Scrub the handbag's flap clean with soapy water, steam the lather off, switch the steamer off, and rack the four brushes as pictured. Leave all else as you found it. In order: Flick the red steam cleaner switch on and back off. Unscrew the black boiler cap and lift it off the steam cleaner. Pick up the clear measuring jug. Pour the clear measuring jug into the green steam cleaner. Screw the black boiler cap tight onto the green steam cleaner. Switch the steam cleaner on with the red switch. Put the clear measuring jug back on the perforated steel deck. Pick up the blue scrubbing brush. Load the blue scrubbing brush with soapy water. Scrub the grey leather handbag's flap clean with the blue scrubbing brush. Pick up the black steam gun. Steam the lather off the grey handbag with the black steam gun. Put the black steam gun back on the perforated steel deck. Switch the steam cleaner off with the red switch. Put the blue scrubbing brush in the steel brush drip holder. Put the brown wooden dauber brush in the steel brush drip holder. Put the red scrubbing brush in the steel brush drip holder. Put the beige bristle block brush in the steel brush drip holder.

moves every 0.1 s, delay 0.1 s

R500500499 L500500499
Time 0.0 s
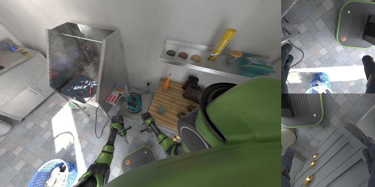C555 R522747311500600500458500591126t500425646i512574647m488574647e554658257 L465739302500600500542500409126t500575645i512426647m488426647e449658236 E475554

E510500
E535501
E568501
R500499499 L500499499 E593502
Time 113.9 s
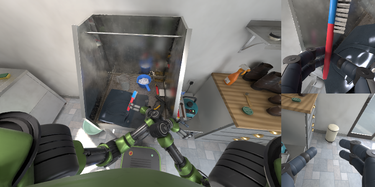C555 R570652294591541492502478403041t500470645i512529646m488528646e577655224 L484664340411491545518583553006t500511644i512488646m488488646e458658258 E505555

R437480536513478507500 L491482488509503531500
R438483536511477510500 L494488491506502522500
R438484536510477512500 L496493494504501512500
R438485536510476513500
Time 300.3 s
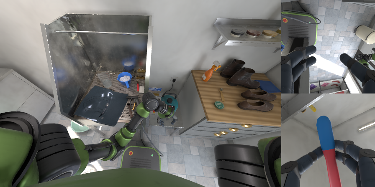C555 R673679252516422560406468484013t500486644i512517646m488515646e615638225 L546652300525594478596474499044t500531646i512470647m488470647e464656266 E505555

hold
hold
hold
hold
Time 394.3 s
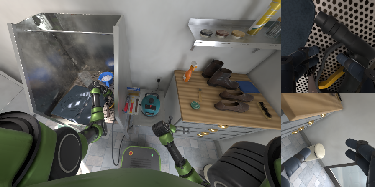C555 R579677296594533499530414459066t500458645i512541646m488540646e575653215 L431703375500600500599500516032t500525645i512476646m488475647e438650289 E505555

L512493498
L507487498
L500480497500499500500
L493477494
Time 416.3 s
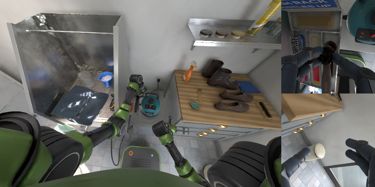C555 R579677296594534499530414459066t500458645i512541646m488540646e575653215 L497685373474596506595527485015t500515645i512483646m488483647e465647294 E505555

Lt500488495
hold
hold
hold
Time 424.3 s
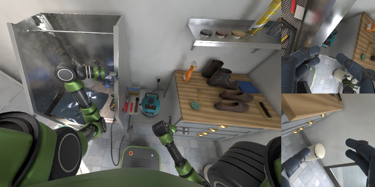C555 R579677296594533499530414459066t500458645i512541646m488540646e575653215 L454609356540580544587452509030t500524646i512477647m488477647e432648291 E505555

L451532538505492507500
L468542547503495509500
L482548553503498510500
L493552555502500510500
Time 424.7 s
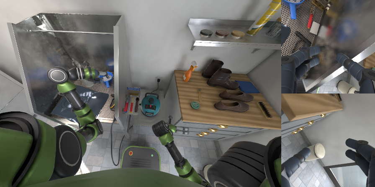C555 R579677296594533499530414459066t500458645i512541646m488540646e575653215 L441619368531581550590458513030t500524646i512477647m488477647e431649290 E505555

L498553556502501510500
L501553556502502510500
L501553557502503510500
L502553557502503510500
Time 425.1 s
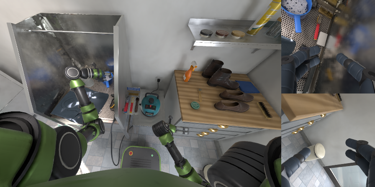C555 R579677296594533499530414459066t500458645i512541646m488540646e575653215 L439637387523583551594467510030t500524646i512477647m488477647e434648293 E505555

L502554556502503510500
L503554556503503511500
L503554555503503511500
L504554555504503512500
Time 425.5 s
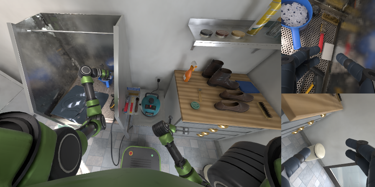C555 R579677296594533499530414459066t500458645i512541646m488540646e575653215 L439658408515584552598479506030t500524646i512477647m488477647e435644300 E505555

L506555555504502514500
L510556554505501516500
L512549546505500516500
L511532529504500512500
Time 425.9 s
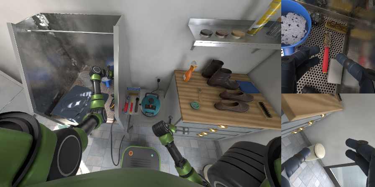C555 R579677296594533499530414459066t500458645i512541646m488540646e575653214 L440676426503583556600494504030t500524646i512477647m488477647e438637310 E505555

hold
hold
hold
hold
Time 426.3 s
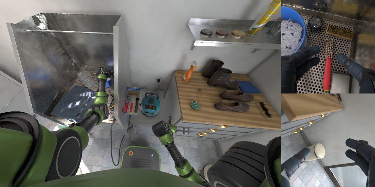C555 R579677296594533499530414459066t500458645i512541646m488540646e575653214 L442680430498582557600500504030t500524646i512477647m488477647e439636312 E505555

hold
hold
L501499500
L502499500
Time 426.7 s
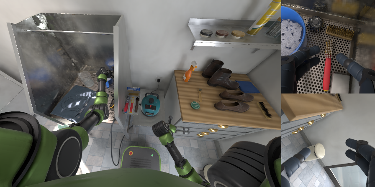C555 R579677296594533499530414459066t500458645i512541646m488540646e575653214 L442680430498582557600500504030t500524646i512477647m488477647e439636312 E505555

hold
hold
hold
hold
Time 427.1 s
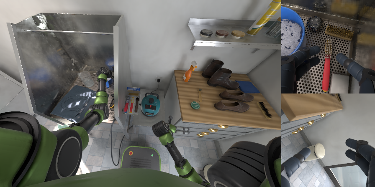C555 R579677296594533499530414459066t500458645i512541646m488540646e575653215 L442680430498582557600500503030t500524646i512477647m488477647e440636312 E505555

hold
hold
hold
R500501499 L500501499
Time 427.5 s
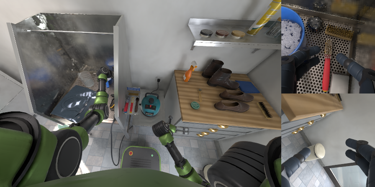C555 R579677296594533499530414459066t500458645i512541646m488540646e575653214 L442680430498582557600500503030t500524646i512477647m488477647e440636312 E505555

R500508499e499509501 L500507499e500507501
R500517499e499518501 L500516499e500516501
R500525499e500525501 L500524499e500524501
R500528499e500527501 L500527499e500526501
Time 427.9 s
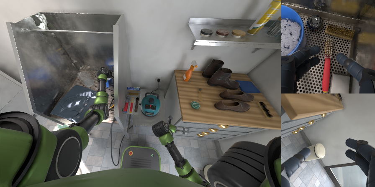C555 R579677296594533499530414459066t500458645i512541646m488540646e575654215 L442680430498582557600500503030t500524646i512477647m488477647e439637312 E505555

R500526499e499527501 L500525499e500526501
R501519499e499522501 L501518499e500521501
hold
hold
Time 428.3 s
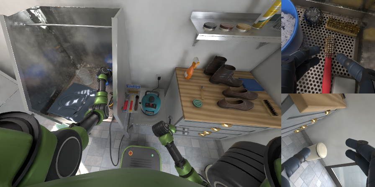C555 R579677296594533499530414460066t500458645i512541646m488540646e575654214 L442680430498582557600500504030t500524646i512477647m488477647e440636312 E505555

hold
hold
R500500499
hold
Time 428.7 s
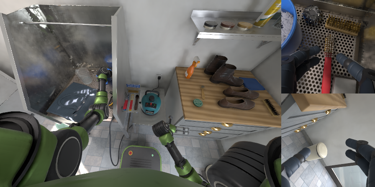C555 R579677296594533499530414459066t500458645i512541646m488540646e575653214 L442680430498582557600500503030t500524646i512477647m488477647e440636312 E505555

hold
hold
hold
hold
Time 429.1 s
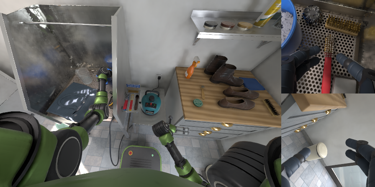C555 R579677296594533499530414459066t500458645i512541646m488540646e575653214 L442680430498582557600500503030t500524646i512477647m488477647e440636312 E505555

hold
hold
hold
hold
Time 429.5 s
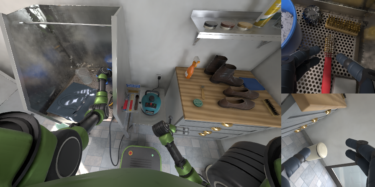C555 R579677296594533499530414459066t500458645i512541646m488540646e575653214 L442680430498582557600500503030t500524646i512477647m488477647e440636312 E505555

hold
hold
hold
hold
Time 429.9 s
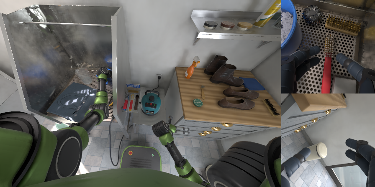C555 R579677296594533499530414459066t500458645i512541646m488540646e575653214 L442680430498582557600500503030t500524646i512477647m488477647e440636312 E505555

hold
hold
hold
hold
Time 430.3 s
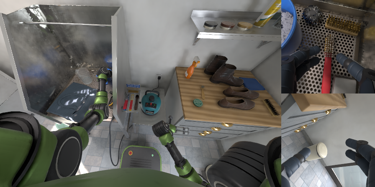C555 R579677296594533499530414459066t500458645i512541646m488540646e575653214 L442680430498582557600500503030t500524646i512477647m488477647e440636312 E505555

hold
hold
hold
hold
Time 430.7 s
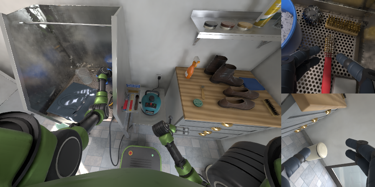C555 R579677296594533499530414459066t500458645i512541646m488540646e575653214 L442680430498582557600500503030t500524646i512477647m488477647e440636312 E505555

hold
hold
hold
hold
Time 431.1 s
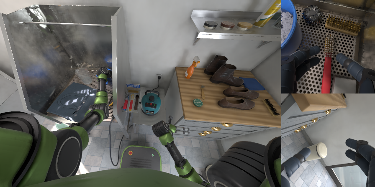C555 R579677296594533499530414459066t500458645i512541646m488540646e575653214 L442680430498582557600500503030t500524646i512477647m488477647e440636312 E505555

hold
hold
hold
hold
